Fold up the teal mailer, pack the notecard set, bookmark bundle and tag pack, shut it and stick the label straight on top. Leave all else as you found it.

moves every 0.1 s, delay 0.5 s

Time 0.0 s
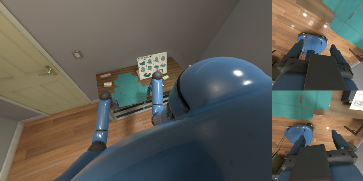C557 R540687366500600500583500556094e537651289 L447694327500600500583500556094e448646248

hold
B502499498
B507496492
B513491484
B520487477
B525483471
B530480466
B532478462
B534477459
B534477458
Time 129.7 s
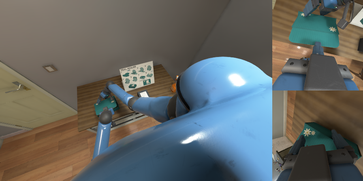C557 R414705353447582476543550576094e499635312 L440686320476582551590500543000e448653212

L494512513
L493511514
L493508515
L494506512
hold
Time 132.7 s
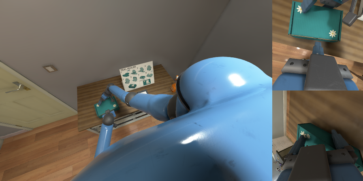C557 R413714353447581474543551574094e494629318 L439702322476582552590500543000e447653212

R499488503
R499494502
hold
hold
hold
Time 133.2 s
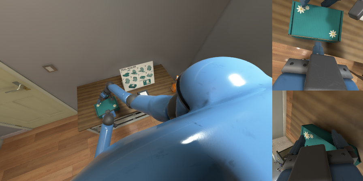C557 R413708354448582475544550575093e496632315 L440702321476582552590500543000e448653211

R502490501501499501473 L496494500499502500500
R508481503503498502500 L491488502496505500500
R522482503507495504500 L482488507493508499500
R536488502511493506500 L475491512491510498500
R545493502513491507500 L471493514491512497500
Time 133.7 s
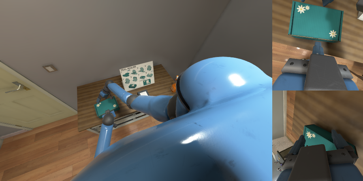C557 R413705355448582475544550575093e497632314 L440702321476582552590500543000e448653211

R549495502514490507500 L471493514491513497500
R549496501514490506500 L471493513491513498500
R548496501515491506500 L473493512492512498500
R548496501515491506500 L478494510494510497500
R549496501515490506500 L484496507496507498500
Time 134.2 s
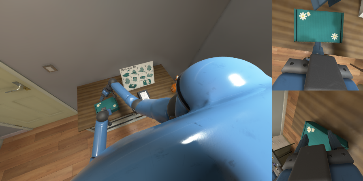C557 R422698356445581481536544582066e507640308 L432697324483587546595502532000e448653218

R549497502516491505500 L491498503
R549497501516491505500 L497499501499501500500
R549498500516491505500
R549500501516491504500
R549501501516492503500
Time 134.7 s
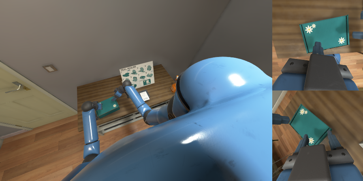C557 R449695357438578492516522596066e526650292 L417694331497594535600500510000e441650234

R548502500516492503500
R548504500517492503500
R549504500517492503500
R549505500517493503500
R548505500517493502500
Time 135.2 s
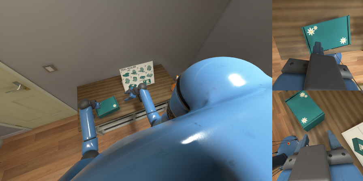C557 R473693357432573503500496600066e536653277 L415693332499594533600499506000e440649237

R549505500517493502500
R549505500517493502500
R547505500517494501500
R544506500515494500500
R532507502512496500500
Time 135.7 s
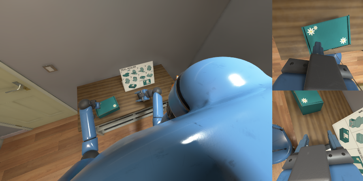C557 R502695357426565516485461591066e536653268 L415693332499594533600499506000e440649237

R519507503507498500500
R508505502503499500500
hold
R500500500
hold
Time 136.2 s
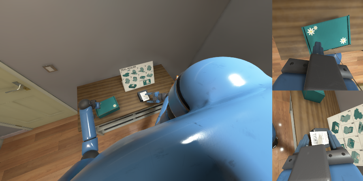C557 R528697356421556526477434571066e536653272 L415693332499594533600499506000e440649237

R499500500
R495503501
R491506502
R489507503
R489506503
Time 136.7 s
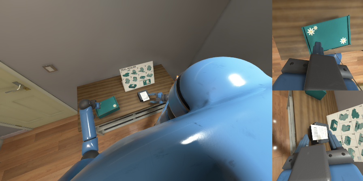C557 R533699357421554528475429566066e538653274 L415693332499594533600499506000e440649237

R490506503
R492506503500500500460
R495504502500500500460
R497501501500500500460
R499500501500500500460
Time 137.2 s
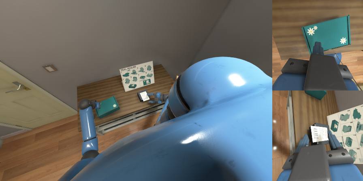C557 R530702358421554528475429566066e537653274 L415693332499594533600499506000e440649237

R499500501501500500469
R498500502501500500470
hold
hold
hold
